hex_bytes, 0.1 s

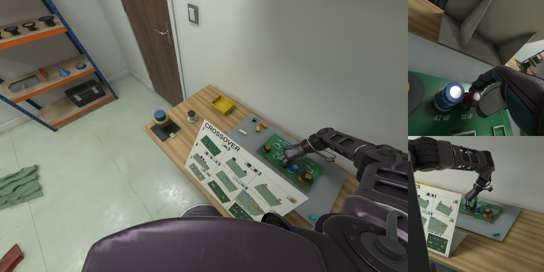R 401 639 258, 0 100 0, -98 0 -19, 17, tips 14 22 104, 21 51 105, 7 53 105, -9 37 47, -19 35 42. Base. Camera 694, 0 84 54, 100 0 0

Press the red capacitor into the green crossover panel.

7FC7FC7F7800800800FB9800800800800800800800800800800800800800800800800800800
